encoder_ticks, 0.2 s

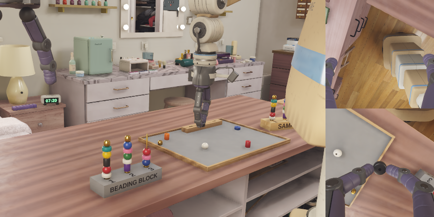R joints 98 41 -113 114 -72 -1 72, 343 -281 127, 0 0 -100, 0 100 0, 17, tips 0 -17 145, 0 17 147. L joints 124 23 -123 78 -80 34 -131, 454 281 307, 0 0 -100, 0 -100 0, 126, tips 0 75 146, 0 -74 147. Torso joints 631. Base. Camera 95 687 410, 34 -91 -25, -93 -36 4
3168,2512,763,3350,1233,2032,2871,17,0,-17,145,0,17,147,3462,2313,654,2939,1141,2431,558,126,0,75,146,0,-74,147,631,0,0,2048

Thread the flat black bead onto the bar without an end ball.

3197,2405,764,3263,1244,2090,2763,2,0,-14,145,0,13,146,3463,2313,654,2938,1140,2433,557,126,0,75,146,0,-74,147,630,0,0,2048
